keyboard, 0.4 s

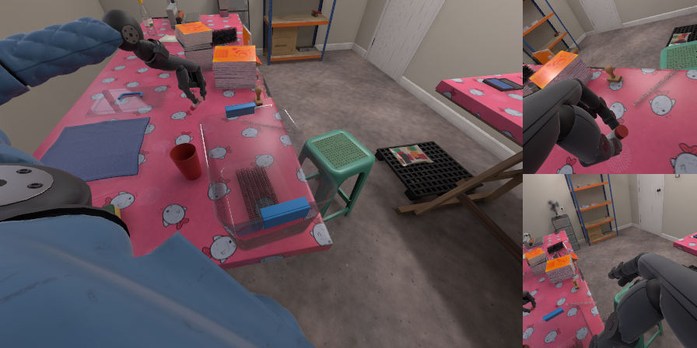R 189 -9 174, -62 68 39, 52 -2 85, 96, tips 17 -13 122, 29 106 124, 6 107 125, -18 107 121. L -201 305 558, 16 99 -7, -48 1 -88, 4, tips 15 -30 123, 24 -56 125, 6 -45 64, -14 -42 56. Camera 470, 0 78 62, 100 0 0

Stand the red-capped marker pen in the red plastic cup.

L> a10 r30 s43 k10 q2 l11 x4 thumb 0 -2 0 index 0 3 -1
